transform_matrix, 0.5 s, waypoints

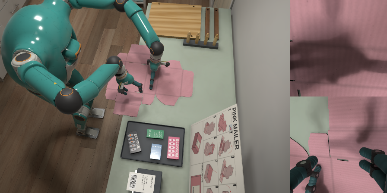R 495 -135 73, 29 2 -96, -96 0 -29, 69, tips 0 -44 145, 12 42 147, -12 42 147. L 578 39 -3, -9 1 -100, 2 -100 -2, 126, tips 0 102 125, 12 -103 128, -12 -102 129. Base. Camera 692 -752 1095, -11 50 -86, 99 16 -3
right matrix: 0.004 -0.958 0.286 0.495 -1.000 0.001 0.016 -0.135 -0.016 -0.286 -0.958 0.073; gripper: 0.069; thumb: 0.000 -0.044 0.145; index: 0.012 0.042 0.147; middle: -0.012 0.042 0.147
left matrix: 0.996 0.017 -0.091 0.578 0.019 -1.000 0.014 0.039 -0.091 -0.015 -0.996 -0.003; gripper: 0.126; thumb: 0.000 0.102 0.125; index: 0.012 -0.103 0.128; middle: -0.012 -0.102 0.129
base: 0.000 0.000 0.000

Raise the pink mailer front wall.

right matrix: 0.000 -0.947 0.321 0.401 -0.999 -0.014 -0.042 -0.066 0.044 -0.321 -0.946 0.054; gripper: 0.070; index: 0.012 0.043 0.147; middle: -0.012 0.043 0.147
left matrix: 0.995 0.014 -0.102 0.574 0.017 -1.000 0.026 0.041 -0.102 -0.027 -0.994 -0.013; thumb: 0.000 0.099 0.128; index: 0.012 -0.100 0.130; middle: -0.012 -0.103 0.127
